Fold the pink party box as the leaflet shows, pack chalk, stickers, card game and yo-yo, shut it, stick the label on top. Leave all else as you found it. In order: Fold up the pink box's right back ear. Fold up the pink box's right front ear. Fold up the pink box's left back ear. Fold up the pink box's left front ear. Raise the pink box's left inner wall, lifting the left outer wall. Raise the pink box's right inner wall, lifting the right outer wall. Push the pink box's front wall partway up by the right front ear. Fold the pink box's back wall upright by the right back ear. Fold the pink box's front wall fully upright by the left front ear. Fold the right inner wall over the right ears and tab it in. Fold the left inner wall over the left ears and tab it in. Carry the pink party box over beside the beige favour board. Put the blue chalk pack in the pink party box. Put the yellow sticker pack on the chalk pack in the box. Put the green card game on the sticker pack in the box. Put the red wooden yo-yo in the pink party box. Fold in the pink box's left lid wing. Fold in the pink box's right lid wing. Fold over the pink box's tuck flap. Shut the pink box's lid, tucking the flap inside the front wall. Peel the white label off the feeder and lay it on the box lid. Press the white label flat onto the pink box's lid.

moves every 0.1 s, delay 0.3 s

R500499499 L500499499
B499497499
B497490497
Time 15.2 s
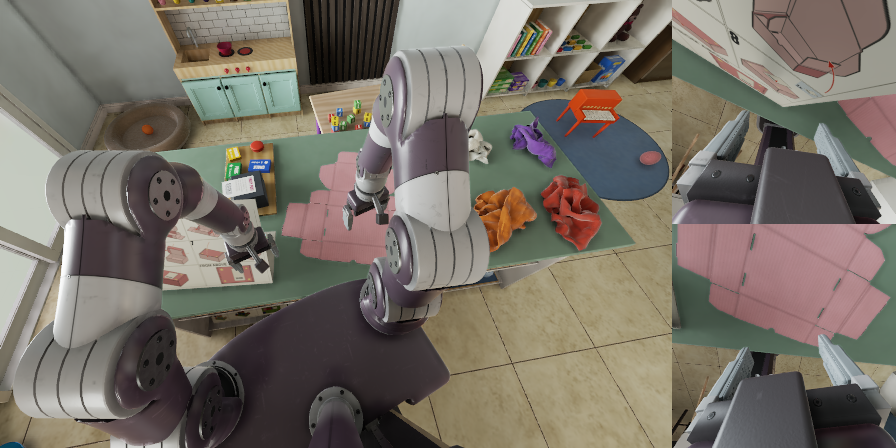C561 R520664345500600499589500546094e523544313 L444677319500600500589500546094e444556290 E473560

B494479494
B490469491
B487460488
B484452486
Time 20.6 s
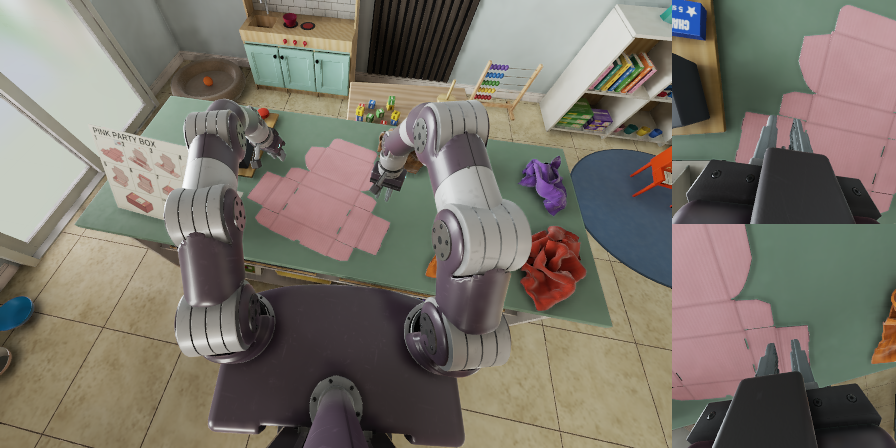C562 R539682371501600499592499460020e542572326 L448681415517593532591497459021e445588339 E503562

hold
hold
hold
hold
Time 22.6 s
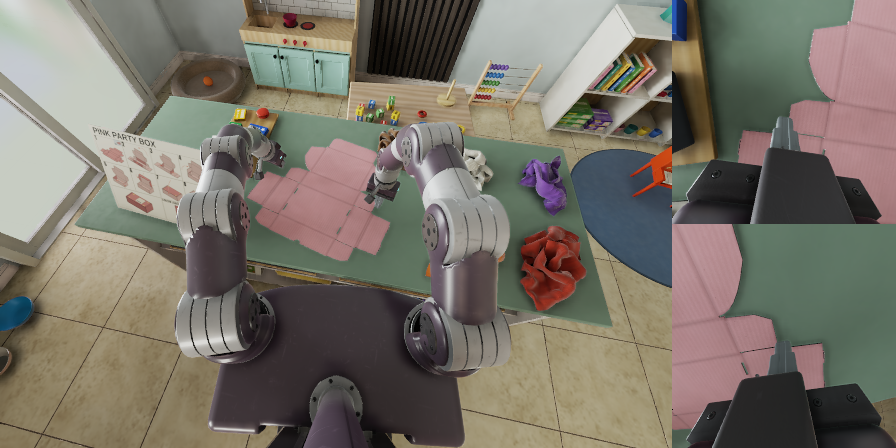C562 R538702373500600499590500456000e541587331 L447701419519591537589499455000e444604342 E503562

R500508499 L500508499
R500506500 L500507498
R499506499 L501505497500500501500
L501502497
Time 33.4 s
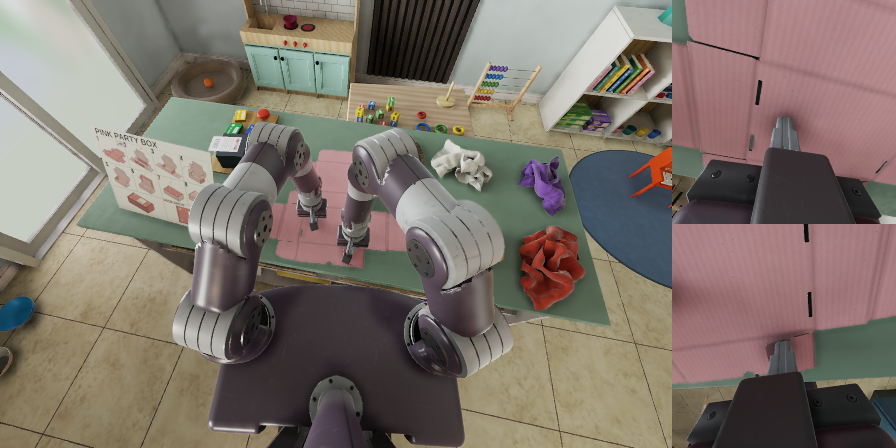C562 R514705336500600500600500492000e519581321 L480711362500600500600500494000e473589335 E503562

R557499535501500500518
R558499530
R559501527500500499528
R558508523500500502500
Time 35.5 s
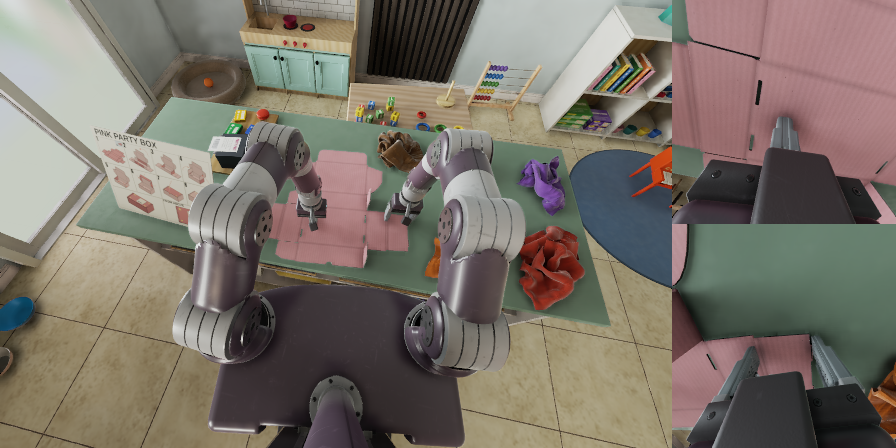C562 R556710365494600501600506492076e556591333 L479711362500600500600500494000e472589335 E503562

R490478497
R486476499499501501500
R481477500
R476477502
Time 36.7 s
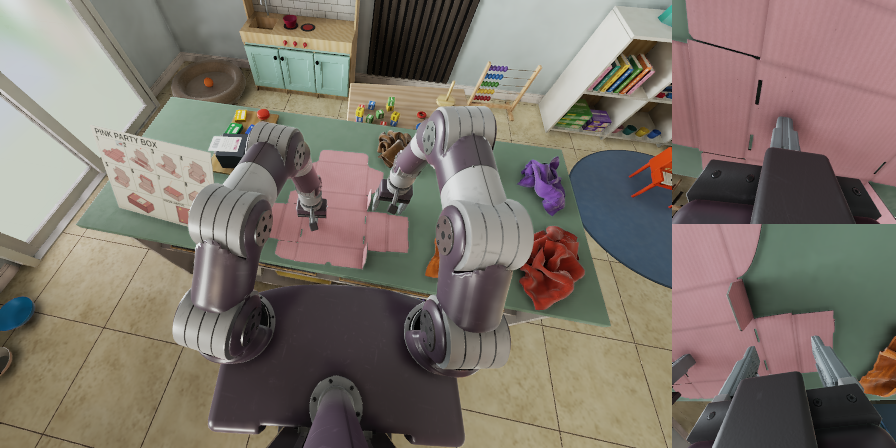C562 R545692364493600501599507489075e547575328 L480711362500600500600500494000e473589335 E503562

R510531499
R497520499
R490507500
R489495500
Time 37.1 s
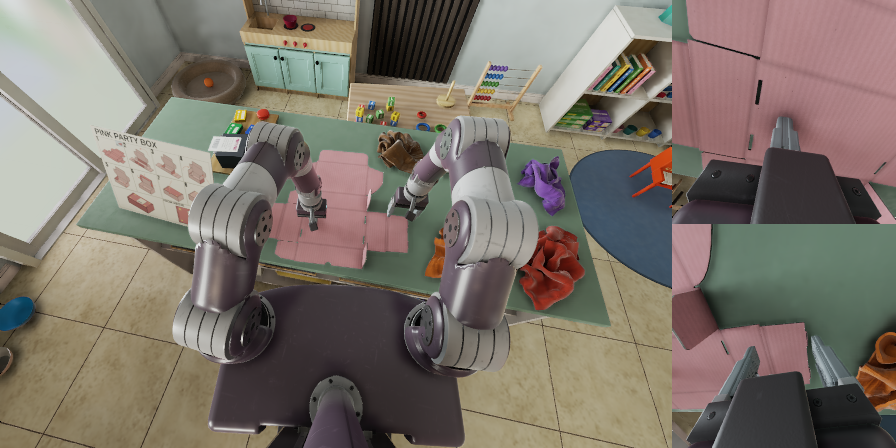C562 R557702363493600500599507489075e556581330 L479711362500600500600500494000e472589335 E503562

R490486501500500500494
R487481501500500499500
R484481501500500498485
R487489501499500496500
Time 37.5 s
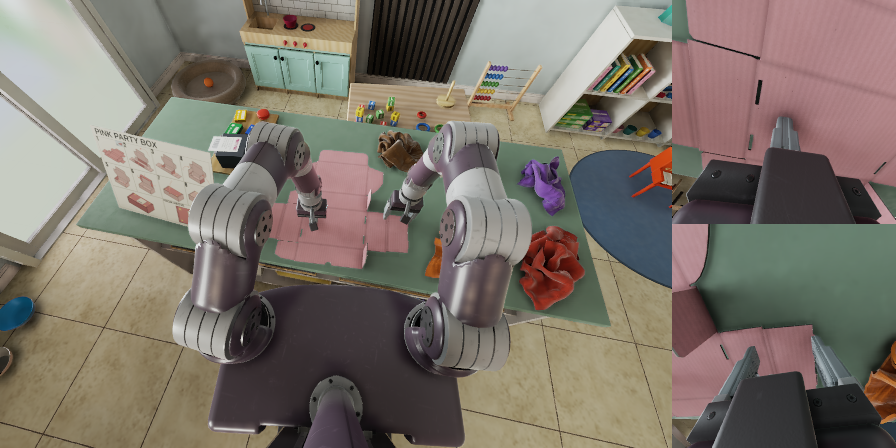C562 R554704363493600501599507489071e555585331 L479711362500600500600500494000e472589335 E503562

R492497501499500494469
R496500501
R497499500500500499475
R498497499
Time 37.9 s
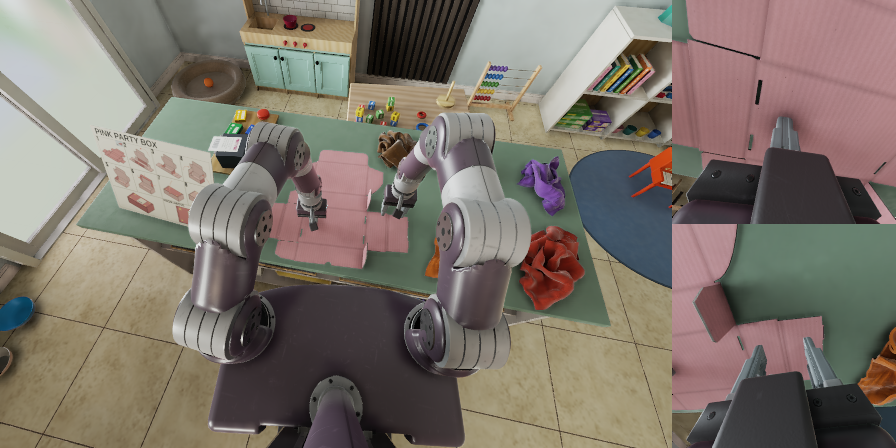C562 R549698364498600500599502489039e550579330 L479711362500600500600500494000e473589335 E503562

R499494499
R497486500
R494477501
R486472501
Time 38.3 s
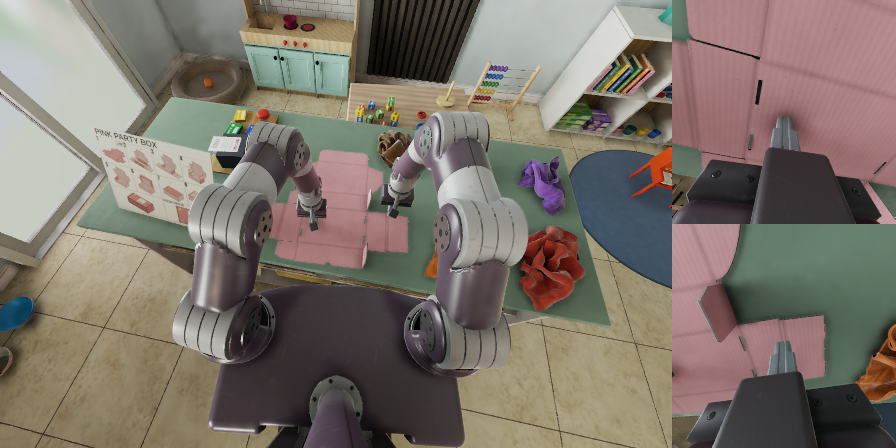C562 R548697364500600500599500489000e547579330 L479711362500600500600500494000e472589335 E503562

R479470501
R472473502
R468479503
R468487503
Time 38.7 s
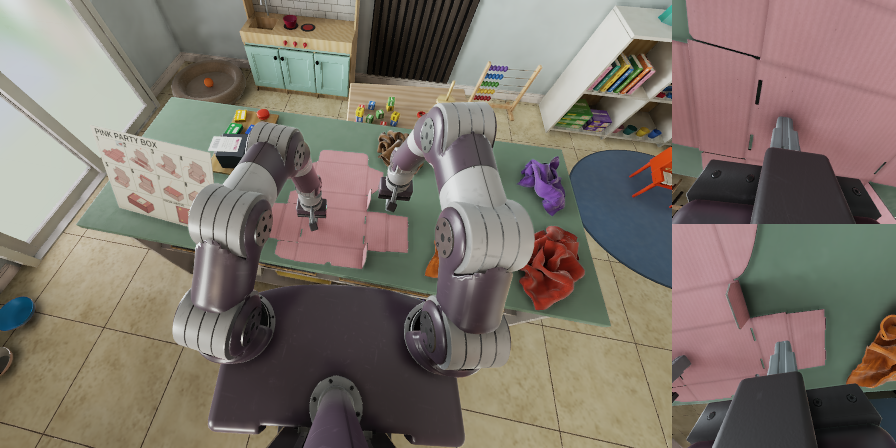C562 R543687365500600501599500489000e545572327 L479711362500600500600500494000e472589335 E503562

R471495502
R480499502
R490499501
hold
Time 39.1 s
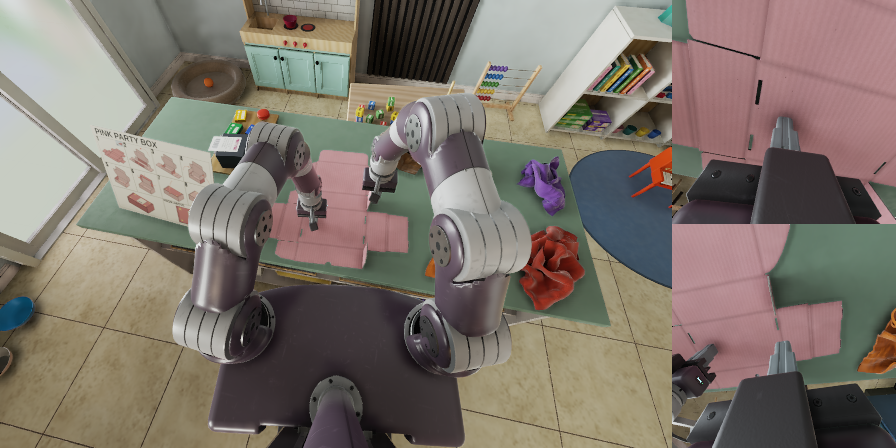C562 R530679366501600500599499489000e538567324 L479711362500600500600500494000e473589335 E503562

hold
hold
R500500500
hold
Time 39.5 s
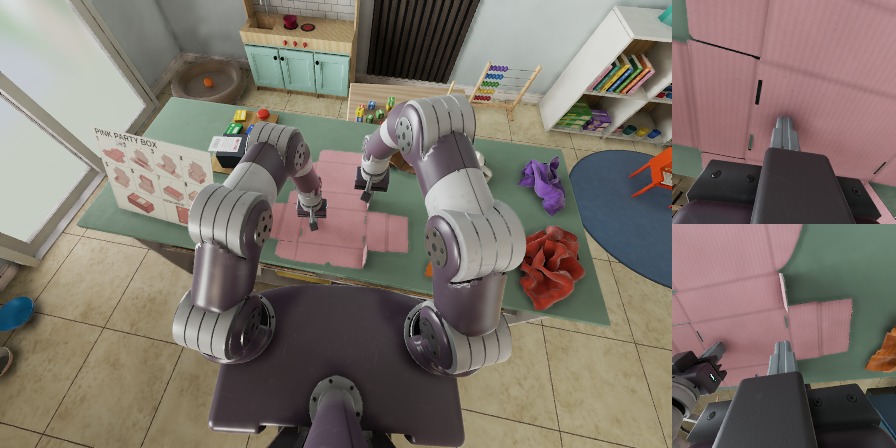C562 R526679366500600500599500489000e534567323 L479711362500600500600500494000e473589335 E503562

R500500501
R500500501
hold
hold
R502498499500500500514
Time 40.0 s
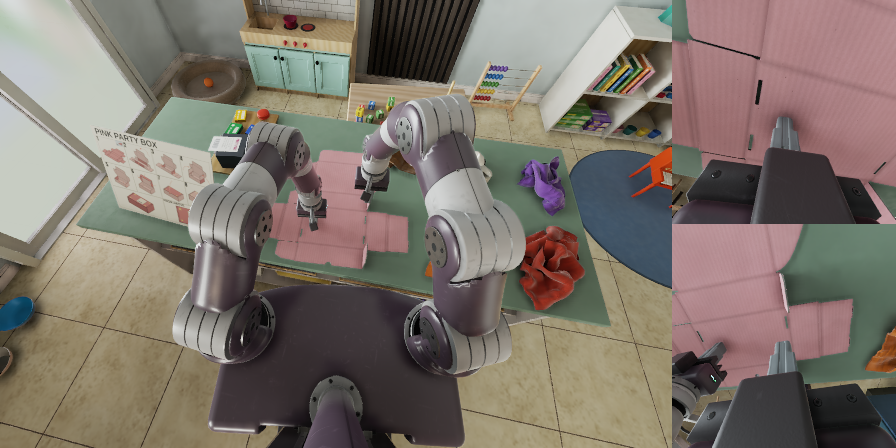C562 R526679367500600500599500489000e535568324 L479711362500600500600500494000e473589335 E503562

R504493499500500500522
R506482499
R503475499500496500508
R488489494500479500500
R472512489500459500485
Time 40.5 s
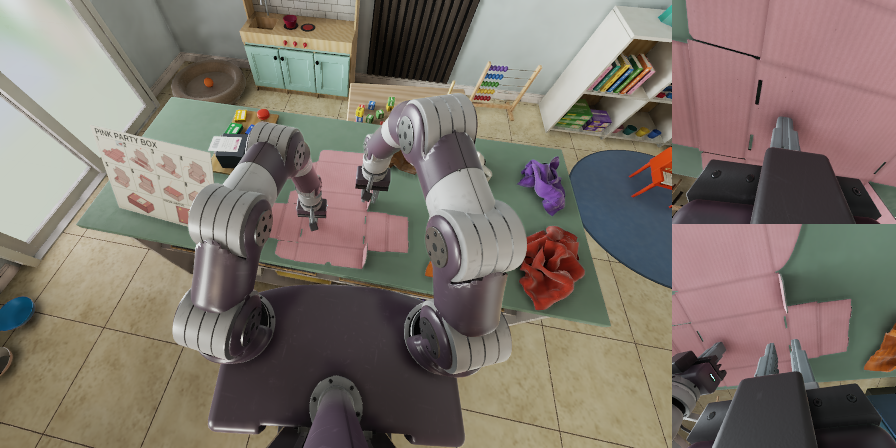C562 R527678367500600500599500489022e535567323 L479711362500600500600500494000e473589335 E503562

R469540488500449500500
R473559487500445500479
R482565487501445500500
R490561487501445500500
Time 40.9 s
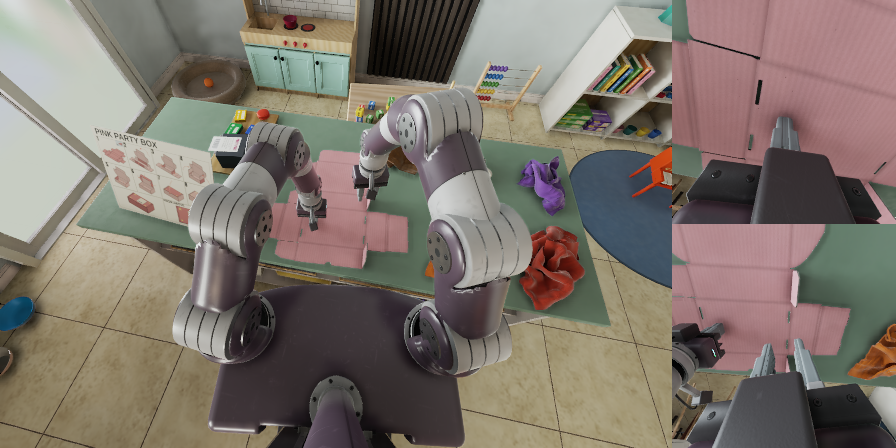C562 R522675364500600500598500520021e533564321 L479711362500600500600500494000e472589335 E503562

R495547490501448500500
R499530495501455500500 L499504499
R500518497500473500500 L495492503500502500500
R500511499500490501500 L488479511500505500500
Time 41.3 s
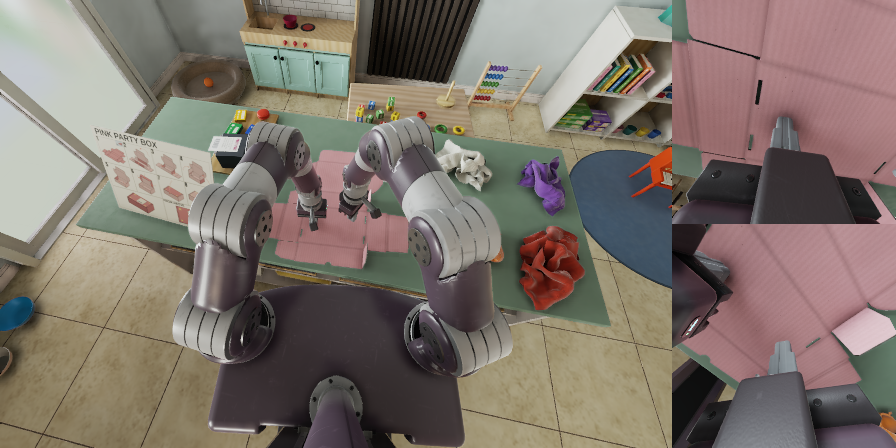C562 R514701359500600500551500586000e525582327 L480711361500600500600500494000e473589335 E503562

R500506499 L476478526
R500505498 L465487538
R500505498 L456494548
R500506498 L451499550
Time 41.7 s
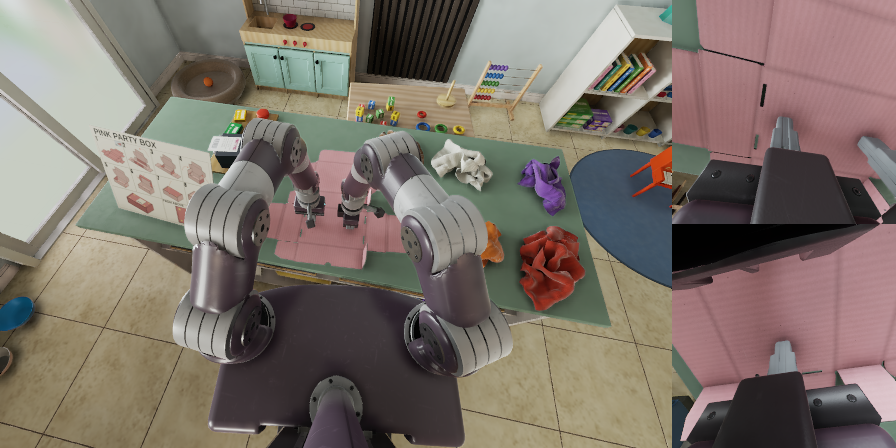C562 R513710357500600499510501599000e523590328 L477707363500600500600500491000e470586334 E503562

L449507541
L454513527
L473514514
L492513504
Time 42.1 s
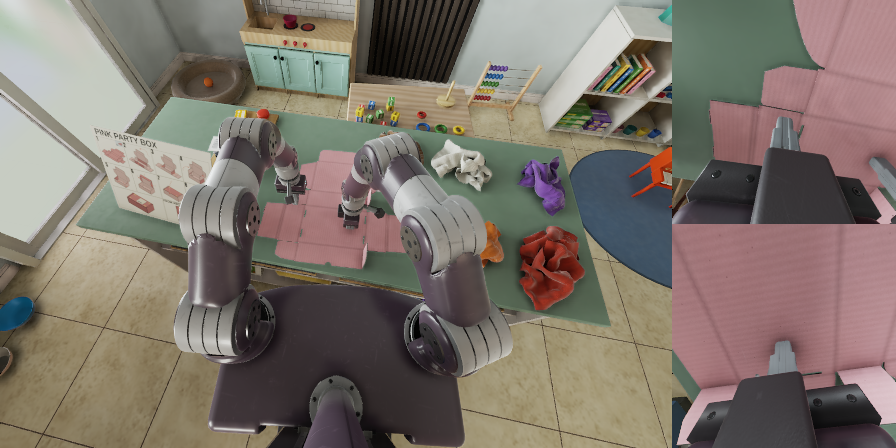C562 R513711358500600500510500599000e523590329 L460703383501600500599499490000e457591340 E503562

L502510500
L506508499
L509504499
L512501498
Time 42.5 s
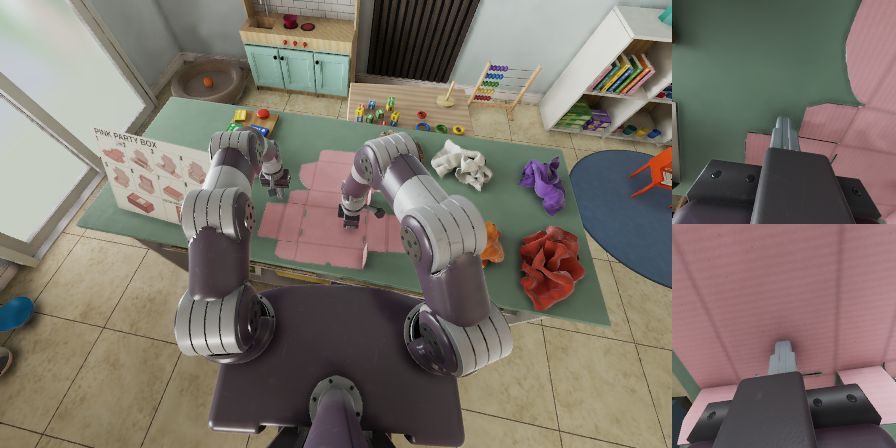C562 R514710357500600500510500599000e524590328 L447709390501600500599499490000e450601343 E503562

L512499499
L510500499
R500506498 L507500499
hold
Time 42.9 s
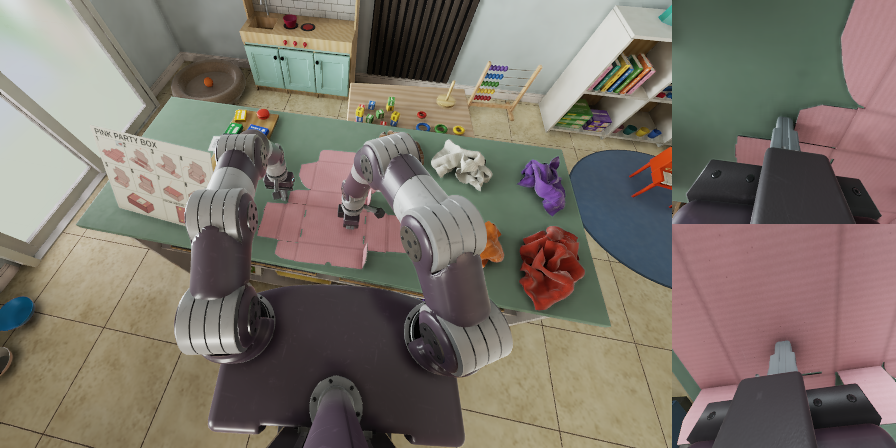C562 R513710358500600500510500599000e523590329 L451712390500600500599500490000e452603343 E503562

hold
hold
hold
R499507499 L504494499500502499500
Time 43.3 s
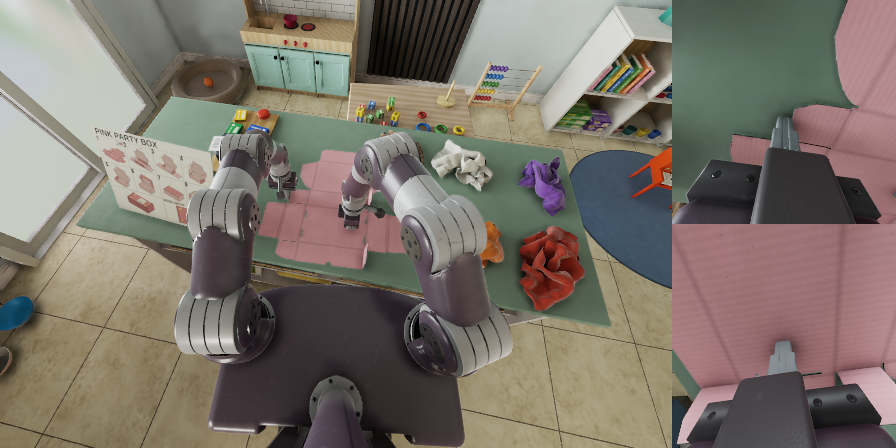C562 R514710357500600500510500599000e524590329 L453711390500600501599500490000e454602343 E503562

R499509499 L504488500500503499500
R499510500 L506481500
L510477499
L517477498
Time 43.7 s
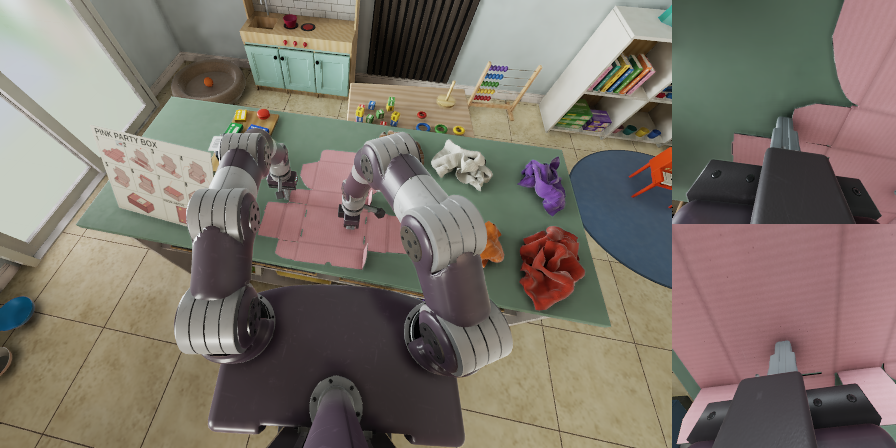C562 R514710358500600500511500599000e524590329 L453710390499600501599501488000e454602343 E503562

L525479497
L535486495
L543494494
L545503495
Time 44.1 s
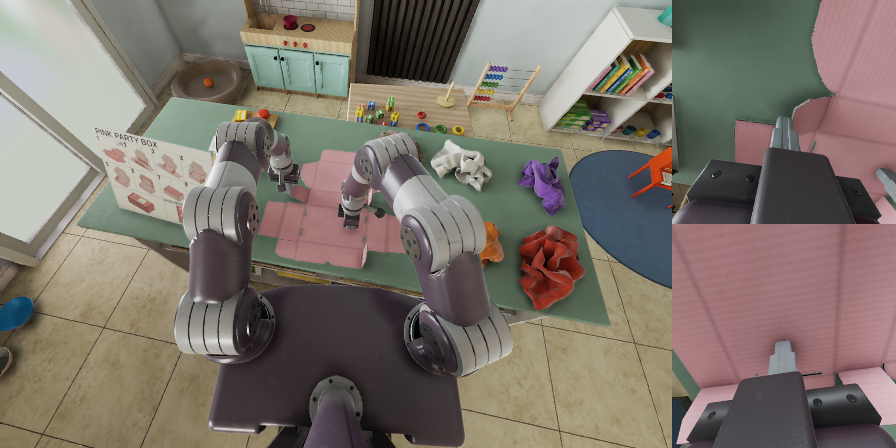C562 R514711358500600500511500599000e524591330 L457700391499600501599501487000e456594342 E503562

L541507496
L535517495
L527525497
L516526498
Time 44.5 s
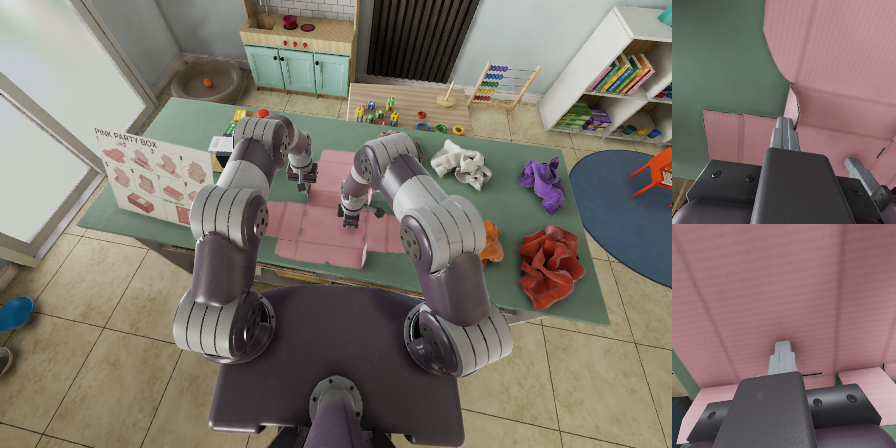C562 R513710358500600500511500599000e523591329 L474698388500600501599500487000e465590340 E503562

L507520499
L501511500
L500501498
L499490487
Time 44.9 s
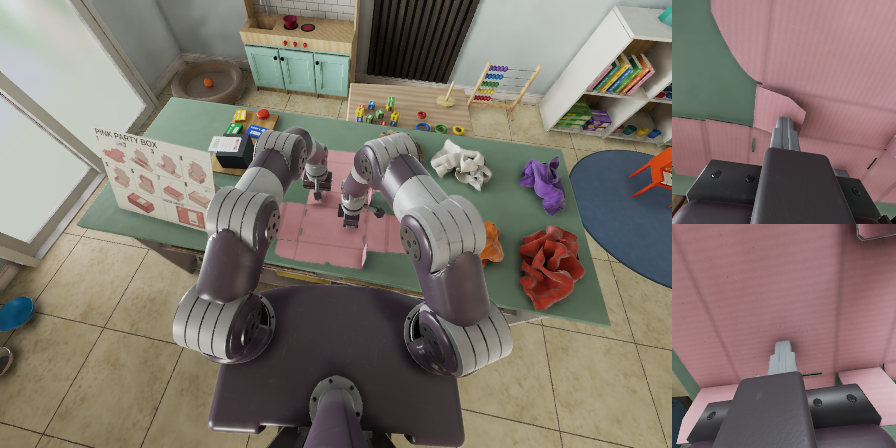C562 R513710358500600500511500599000e523591329 L484708387500600500599500487000e472599341 E503562

L496481474
L480483465
L461493459
L448500452
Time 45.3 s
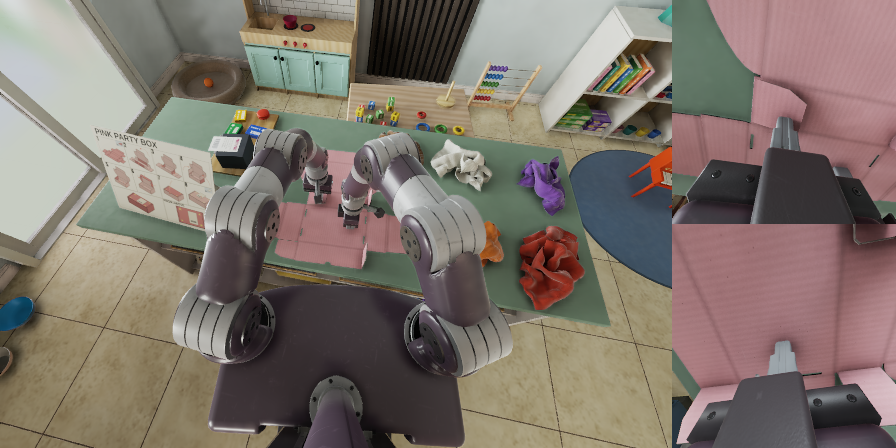C562 R513711358500600499511501599000e523591329 L484706383500600501599500487000e473597340 E503562

L441503446
L439506443
L441508444
L452509454
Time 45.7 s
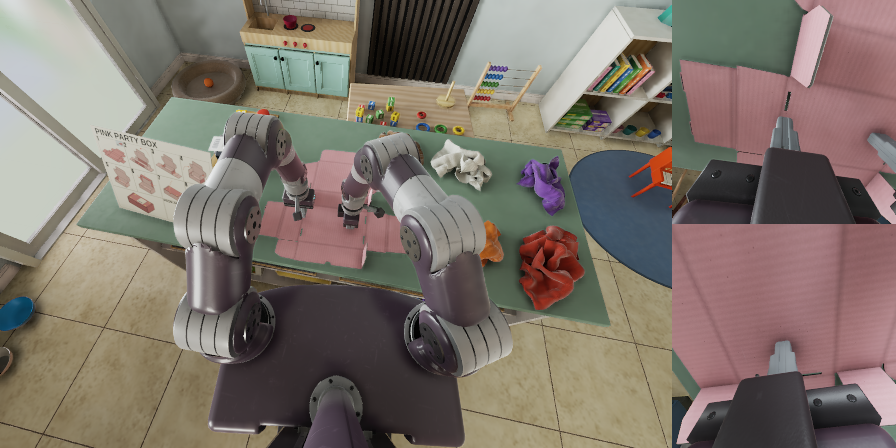C562 R513711358500600500511500599000e523591330 L466703364501600502599500487000e465584335 E503562

L467509468499500500500
L484510484
L495511494
L501510499
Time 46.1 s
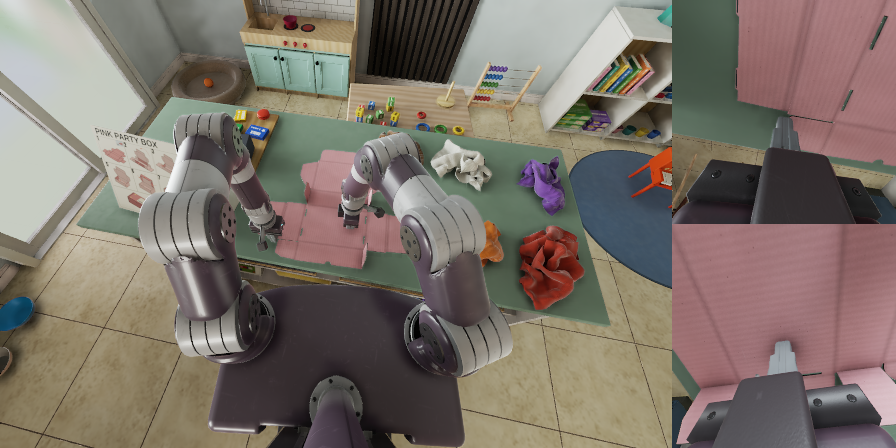C562 R514710358500600500511500599000e524591330 L445706343500600501599500487000e448580331 E503562

L504508500
L507505499
L509502499
L510502499
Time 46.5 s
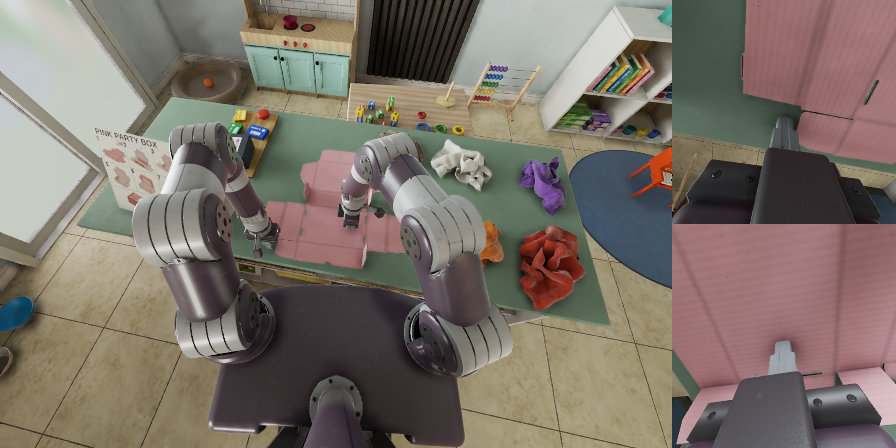C562 R514711358500600500511500599000e523591330 L442711340500600501599500487000e444584329 E503562

L509502501
L506502502
hold
R499510500500500501500
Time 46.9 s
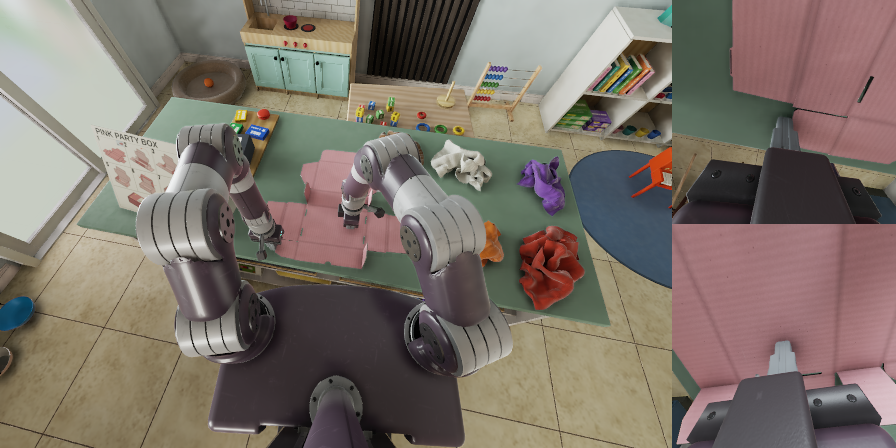C562 R514711359500600500511500599000e524591330 L445711339500600501599500487000e447585330 E503562

L506502502499500499500
hold
hold
L505495504499500499500
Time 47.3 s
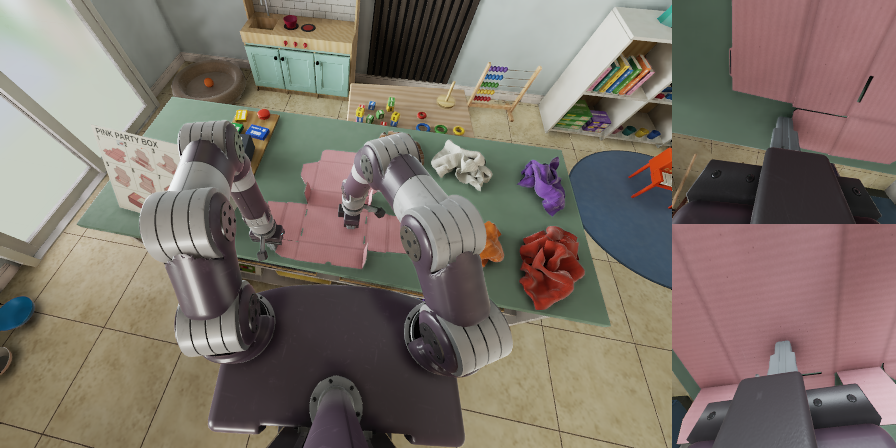C562 R514711358501600500511500599000e524591330 L446711339500600501599500487000e448584331 E503562

L505488504
L506479506
L510475505
L517475504
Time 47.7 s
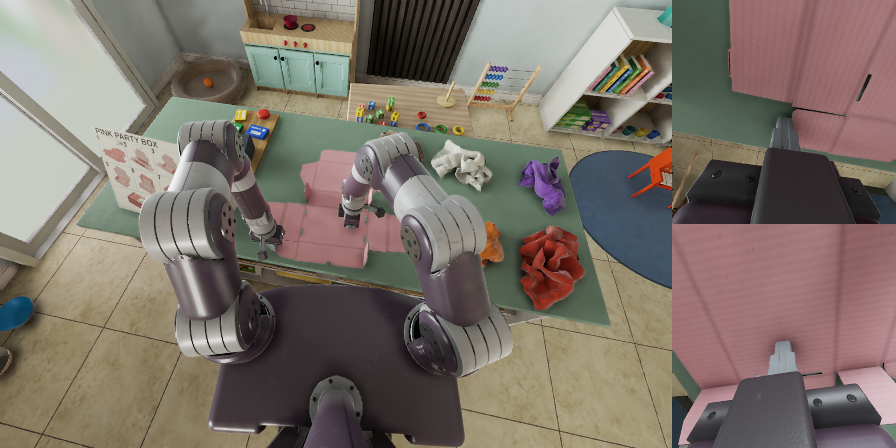C562 R514710359500600500510500599000e524591330 L446710338500600500599500486000e448584331 E503562

R499510498 L524478503
L535485501
L544493500
R501501501500500500500 L501500500499500500510
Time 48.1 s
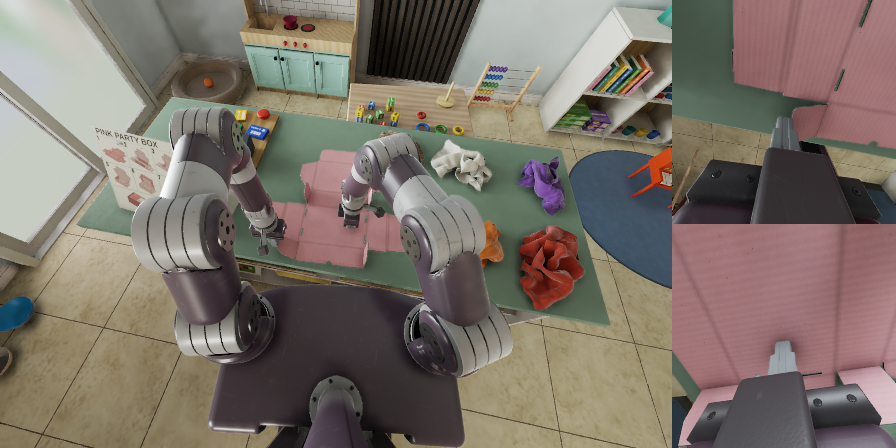C562 R514711359501600500510500599000e524591330 L450700339500600500599500486000e450575328 E503562

L499497499500500500505
hold
hold
hold
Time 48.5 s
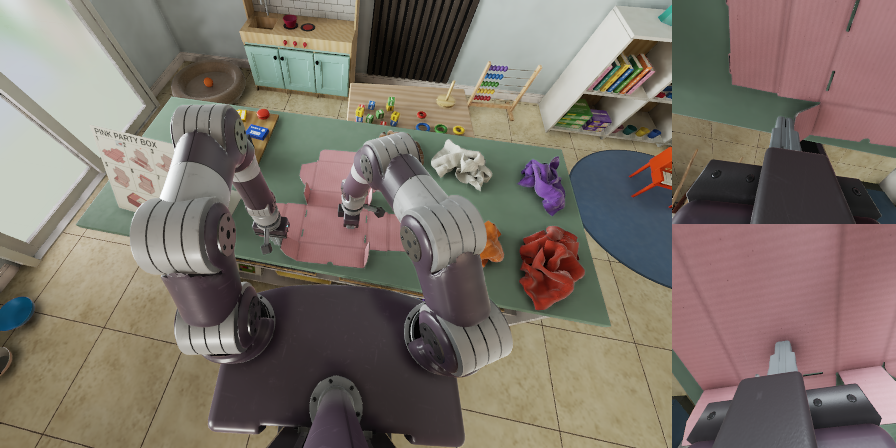C562 R514710358501600500510500599000e523590329 L452698338500600500599500487010e453572325 E503562

R501504499 L495502498500498500500
R501507499 L490506497499495500500
R501509499 L492513498
R501511499 L497519500
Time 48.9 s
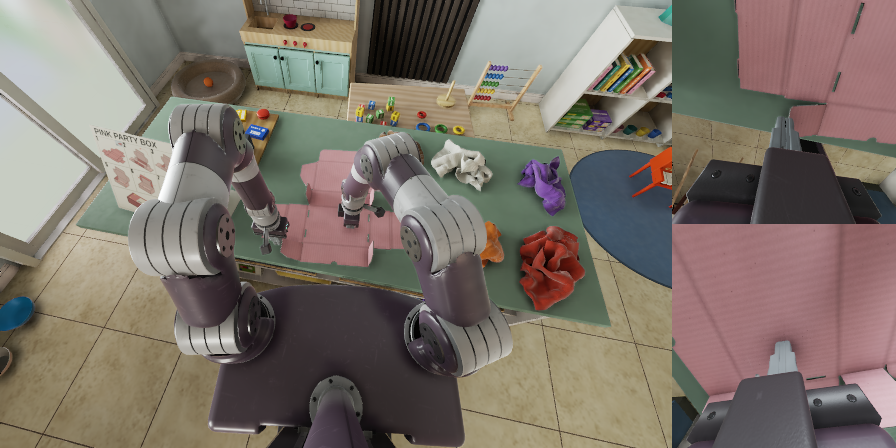C562 R514710358500600501510499599000e523590329 L451698338500600500599500487000e452572325 E503562

L504516500
L509507500
Re499509503 L512497500e511498493
L514490500e512491491
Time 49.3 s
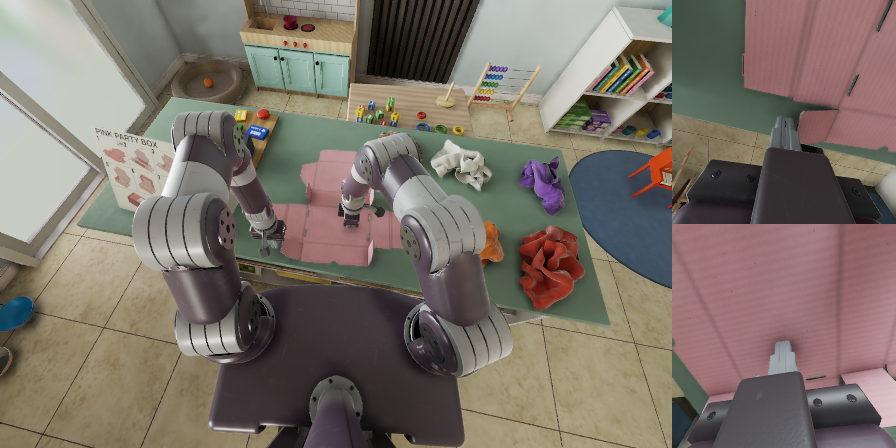C562 R514711359500600501510499599000e524591330 L449704338500600499600500491000e450577328 E503562

L516487500e513487492
L520487499500500500500e516488492
L528489498
L538492498
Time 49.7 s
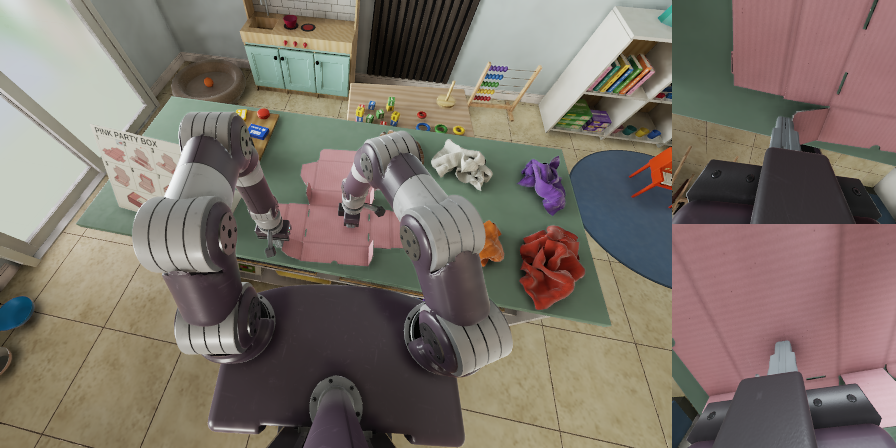C562 R514710360501600501510499599000e524590330 L454702338500600500600500491000e454576327 E503562

L544498498
L545504498
L539516498
L531525498
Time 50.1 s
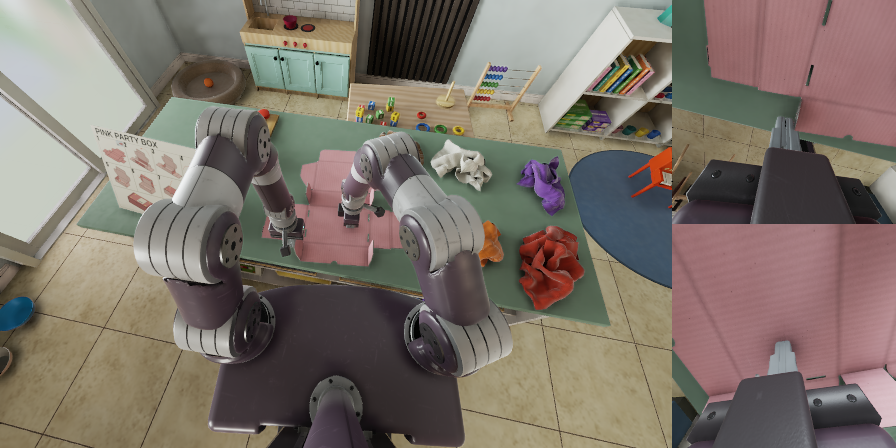C562 R514711359501600501510499599000e523591330 L466697337500600500600500492000e462572324 E503562

L519525499500500500500
L509519500
L503511501
L501502502
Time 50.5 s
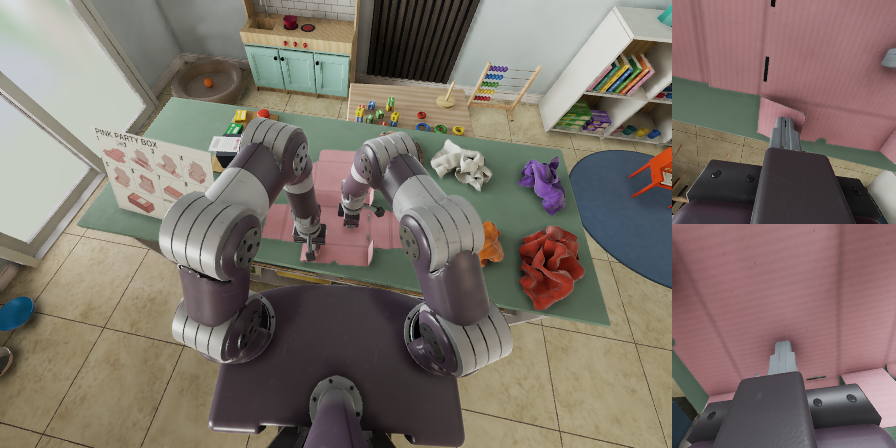C562 R514711359500600501510499599000e523591330 L480705335500600500600500491000e475578324 E503562

L503490513
L503480528
L486483540
L466491547500500500520
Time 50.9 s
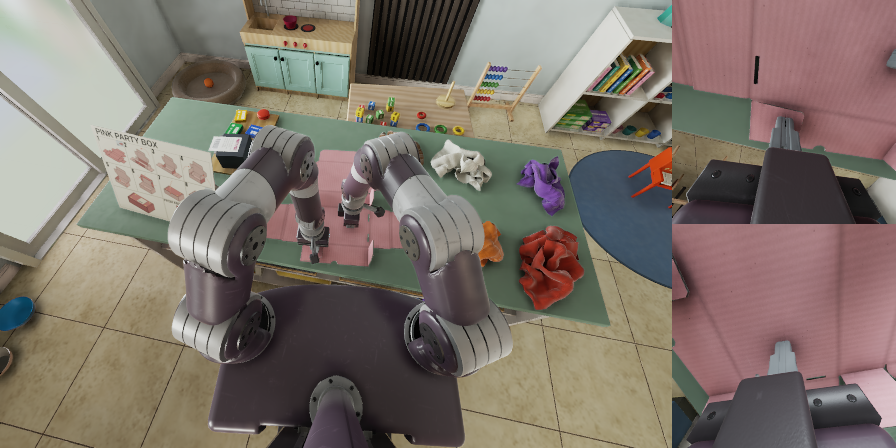C562 R514711360500600501510499599000e523591331 L482708336499600500600501492000e478582325 E503562

L453497547
L449499544500500500525
L447500540
L446501536500500500528
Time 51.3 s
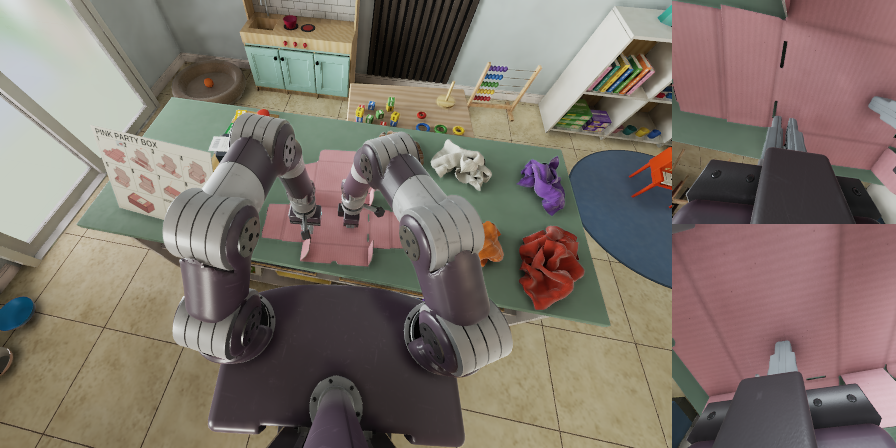C562 R514711359500600501510499599000e523591330 L473702353500600500600500491020e470579329 E503562

L447508532500500497500
L451515527500500495514
L469516516500500496500
L490513506
